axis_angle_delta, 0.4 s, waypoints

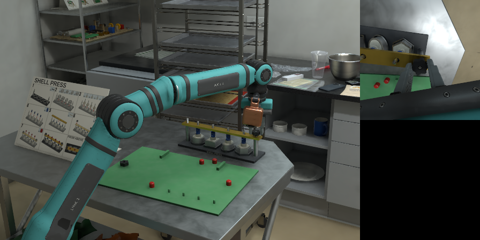R 973 -17 113, 0 0 -100, 70 -72 0, 29. Camera -188 -1311 799, 50 79 -35, 84 -55 -3

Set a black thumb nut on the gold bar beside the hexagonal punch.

position: 0.0 -0.1 -0.2; rotation: 0.00 0.00 -1.00 33.2; gripper: 4.1
